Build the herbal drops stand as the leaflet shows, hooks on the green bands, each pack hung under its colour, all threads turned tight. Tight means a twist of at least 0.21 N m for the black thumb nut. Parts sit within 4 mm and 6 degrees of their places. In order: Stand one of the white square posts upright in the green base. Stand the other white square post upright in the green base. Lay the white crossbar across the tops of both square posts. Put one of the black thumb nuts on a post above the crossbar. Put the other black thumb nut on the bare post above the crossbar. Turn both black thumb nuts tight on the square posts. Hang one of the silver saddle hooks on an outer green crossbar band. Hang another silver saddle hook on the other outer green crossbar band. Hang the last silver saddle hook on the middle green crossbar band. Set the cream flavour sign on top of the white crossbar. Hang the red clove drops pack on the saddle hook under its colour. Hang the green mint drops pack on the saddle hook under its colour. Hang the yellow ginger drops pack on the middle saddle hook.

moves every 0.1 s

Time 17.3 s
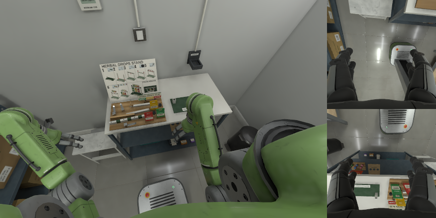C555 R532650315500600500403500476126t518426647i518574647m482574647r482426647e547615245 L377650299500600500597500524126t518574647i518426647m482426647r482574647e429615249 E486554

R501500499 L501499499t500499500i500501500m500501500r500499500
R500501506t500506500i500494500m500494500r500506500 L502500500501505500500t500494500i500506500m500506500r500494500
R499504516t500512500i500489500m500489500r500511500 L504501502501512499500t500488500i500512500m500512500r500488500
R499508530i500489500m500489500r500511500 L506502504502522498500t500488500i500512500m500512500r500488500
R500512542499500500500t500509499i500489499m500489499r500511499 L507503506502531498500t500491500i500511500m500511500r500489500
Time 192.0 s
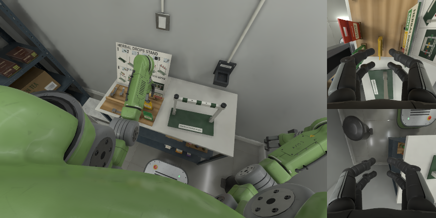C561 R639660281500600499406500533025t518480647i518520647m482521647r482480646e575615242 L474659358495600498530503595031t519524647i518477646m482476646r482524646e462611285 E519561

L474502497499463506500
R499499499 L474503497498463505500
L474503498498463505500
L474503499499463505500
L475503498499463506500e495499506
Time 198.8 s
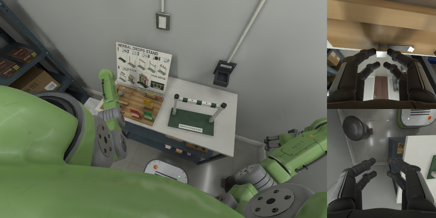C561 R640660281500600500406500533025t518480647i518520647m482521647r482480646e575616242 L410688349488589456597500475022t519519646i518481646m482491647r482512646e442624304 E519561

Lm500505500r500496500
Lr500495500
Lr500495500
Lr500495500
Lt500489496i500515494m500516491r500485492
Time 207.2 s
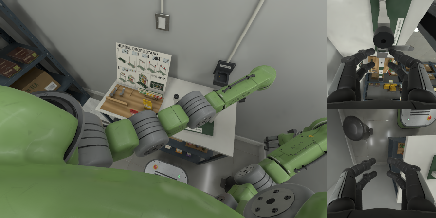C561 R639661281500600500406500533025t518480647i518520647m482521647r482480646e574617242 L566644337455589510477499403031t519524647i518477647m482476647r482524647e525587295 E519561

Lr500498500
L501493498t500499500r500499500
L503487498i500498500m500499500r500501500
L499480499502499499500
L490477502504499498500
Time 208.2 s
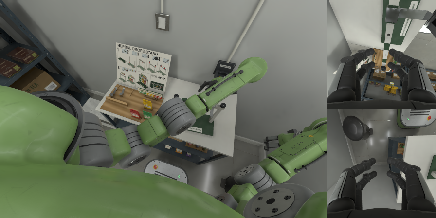C561 R639661281500600500406500533025t518480647i518520647m482521647r482480646e575617242 L549632343462589524480517404032t519524647i518476647m482476647r482524647e507590290 E519561

L445493516509498498500e459518490
L445495516508498499500
L445498517506498499500
L445502517503498500500
L445505517500498501500
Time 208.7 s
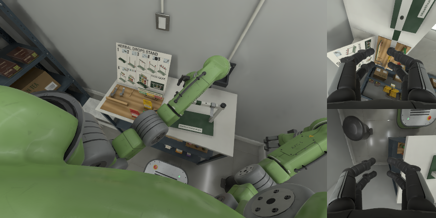C561 R639661281500600500406500533025t518480647i518520647m482521647r482480646e575617243 L521630352465587534483529406032t519524647i518476647m482476647r482524647e486600285 E519561

L445509517498498501500
L446512517497498501500
L447515517497498501500
L449517516497498502500
L449519516496498502500
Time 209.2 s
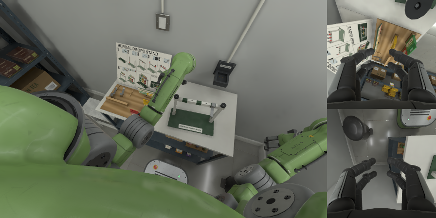C561 R639661281500600500406500533025t518480647i518520647m482521647r482480646e575617242 L494637361463588528486524404032t519524647i518476647m482476647r482524647e475608285 E519561

L450521516496499502500
L450521516496499501500
L450522515497498501500
Re500501500 L450522515497498501500e487508507
L451523515496499502500
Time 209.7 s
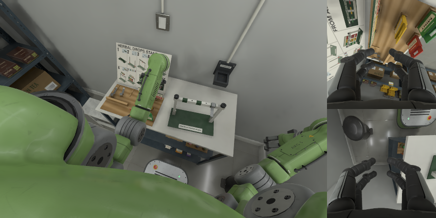C561 R639661281500600500406500533025t518480647i518520647m482521647r482480646e575617242 L470647369460589521488518402032t519524647i518476647m482476647r482524647e467615288 E519561

L452524515496499502500
L452525515496499502500
L453526515496499501500
L453526515497498501500
L453526515497498501500
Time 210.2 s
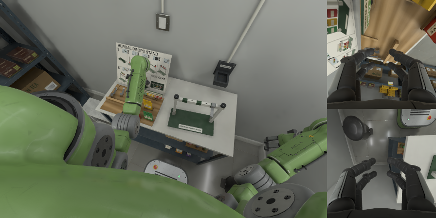C561 R639661281500600500406500533025t518480647i518520647m482521647r482480646e575617242 L443662378458590511491508401032t519524647i518476647m482476647r482524647e461619295 E519561

L453526515497499502500
L453525515496499502500
L455524515496499501500
L460521514497499501500
L470517510
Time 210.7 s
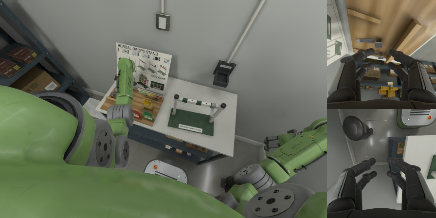C561 R640661281500600500406500533025t518480647i518520647m482521647r482480646e575617242 L419676386456590503493500400032t519524647i518476647m482476647r482524647e453619307 E519561

L481510506499500501500
L491504502
hold
hold
hold
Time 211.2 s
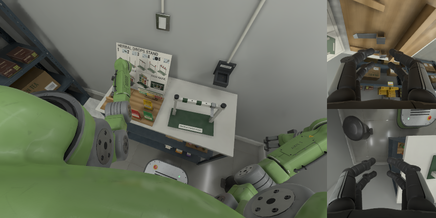C561 R640661281500600500406500533025t518480647i518520647m482521647r482480646e575617242 L414679388455589502494499400032t519524647i518476647m482476647r482524647e451618310 E519561

hold
L501508500501499500500
L502516501
L502519500501499500500
L501516499
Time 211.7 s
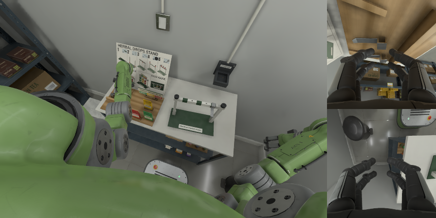C561 R640661281500600500406500533025t518480647i518520647m482521647r482480646e575617242 L414684388455589502495500400032t519524647i518476647m482476647r482524647e451620310 E519561

L501514499
L500512499
L500507499
hold
hold
Lt500497500i500503500m500503500r500496500
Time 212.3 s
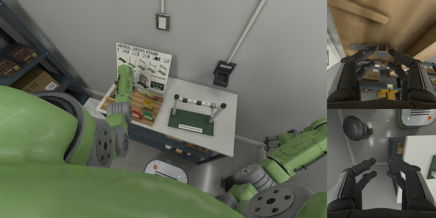C561 R640661281500600500406500533025t518480647i518520647m482521647r482480646e575617242 L415689388455589503495500400032t519524647i518476647m482476647r482524647e451621310 E519561

Lt500495500i500506500m500506500r500494500
Lt500495500
Lt500495500i500506500m500506500r500494500
Lt500495500i500506500m500506500r500494500
Lt500495500i500506500m500506500r500494500
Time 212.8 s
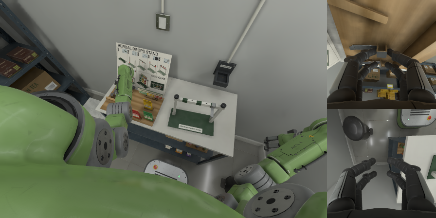C561 R640661281500600500406500533025t518480647i518520647m482521647r482480646e575617242 L415689388455589503495500400020t519518647i518482648m482485647r482515647e451621310 E519561

Lt500500499i500501500m500506500r500494500
Li500501499m500506500r500494500
Lm500506500r500494500
Lm500506500r500494500
Li500503499m500502499r500498499
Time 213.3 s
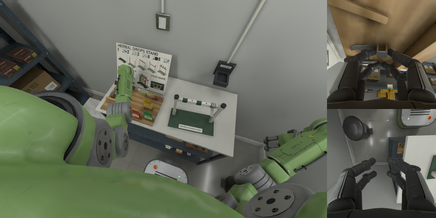C561 R640661281500600500406500533025t518480647i518520647m482521647r482480646e575617242 L415689388455589503495500400021t519519646i518482647m482493647r482507647e451621310 E519561

Lt500488496i500519492m500516491r500484491
Lt500477490i500534482m500530480r500470480
Lt500469484i500542473m500538471r500462471
hold
Lt500470483
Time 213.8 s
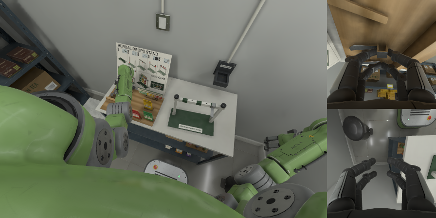C561 R640661281500600500406500533025t518480647i518520647m482521647r482480646e575617242 L415689388455589503495500400016t519517646i518485646m482495645r482505645e451621310 E519561

hold
Lt500471484
hold
L500498499
L499491499
L500482499
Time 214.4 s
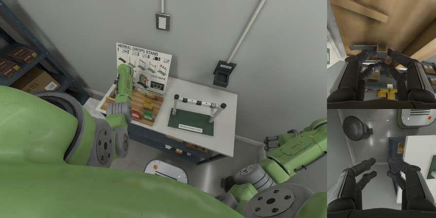C561 R640661281500600500406500533025t518480647i518520647m482521647r482480646e575617242 L415687388455589503495501400016t519517646i518485646m482495645r482505645e451621310 E519561

L502473498
L508469497500501500500
L521469495500503500500
L535472493500505499500
L542473491500507499500
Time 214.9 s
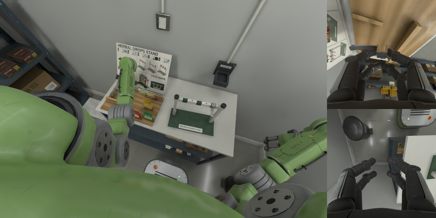C561 R640661281500600499406500533025t518480647i518520647m482521647r482480646e575617242 L425672386456590506489501401016t519517646i518485646m482495645r482505645e455619306 E519561

L544474491499507499500
L545475491499507499500
L545475492500507499500
L545476491499507499500
L545476491499508499500
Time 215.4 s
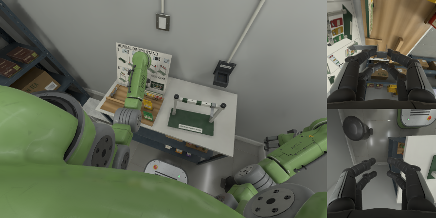C561 R639661281500600499406500533025t518480647i518520647m482521647r482480646e575617242 L446660383458590511477501403016t519517646i518485646m482495645r482505645e462617300 E519561

L546477491499510499500
L546478490499512499500
L545479489498513499500
L545479490498513500500
L546480490497514500500
